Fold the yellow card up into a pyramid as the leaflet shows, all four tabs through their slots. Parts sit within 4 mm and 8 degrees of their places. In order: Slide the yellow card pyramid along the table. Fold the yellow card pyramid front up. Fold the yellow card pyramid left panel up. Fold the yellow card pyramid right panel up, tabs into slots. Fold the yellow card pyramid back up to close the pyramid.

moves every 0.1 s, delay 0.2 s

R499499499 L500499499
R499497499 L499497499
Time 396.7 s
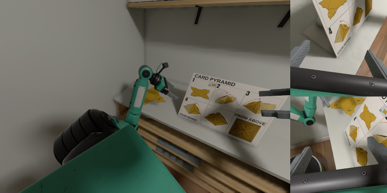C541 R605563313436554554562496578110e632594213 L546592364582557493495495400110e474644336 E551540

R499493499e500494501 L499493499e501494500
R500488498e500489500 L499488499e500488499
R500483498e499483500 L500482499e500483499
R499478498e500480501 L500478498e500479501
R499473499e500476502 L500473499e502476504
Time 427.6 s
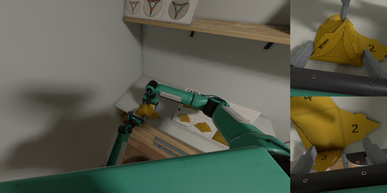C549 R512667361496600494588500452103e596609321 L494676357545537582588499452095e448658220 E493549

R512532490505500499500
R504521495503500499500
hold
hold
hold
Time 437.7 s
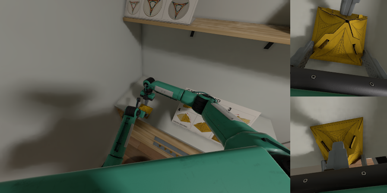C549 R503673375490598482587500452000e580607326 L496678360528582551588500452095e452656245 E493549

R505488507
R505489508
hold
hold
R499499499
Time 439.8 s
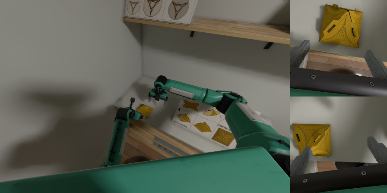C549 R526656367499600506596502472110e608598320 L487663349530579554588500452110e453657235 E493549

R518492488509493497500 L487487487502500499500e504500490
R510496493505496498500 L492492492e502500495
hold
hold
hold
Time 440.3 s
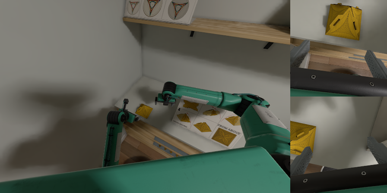C549 R537652361503597524599500487110e621594314 L480656343531577556588500452110e455657229 E493549

hold
hold
hold
hold
hold
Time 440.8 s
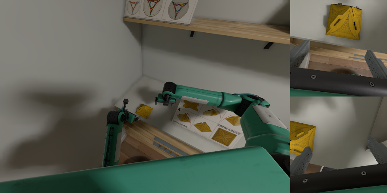C549 R537652360503597524599500488110e621594313 L480656342531577556588500452110e455657229 E493549

hold
hold
hold
hold
hold
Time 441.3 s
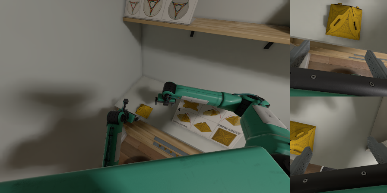C549 R537652360503597524599500488110e621594313 L480656342531577556588500452110e455657229 E493549

hold
hold
hold
hold
hold
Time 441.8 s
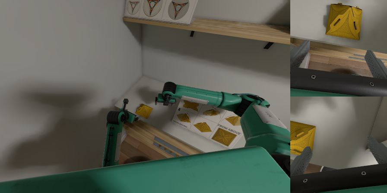C549 R537652360503597524599500488110e621594313 L480656342531577556588500452110e455657229 E493549

done
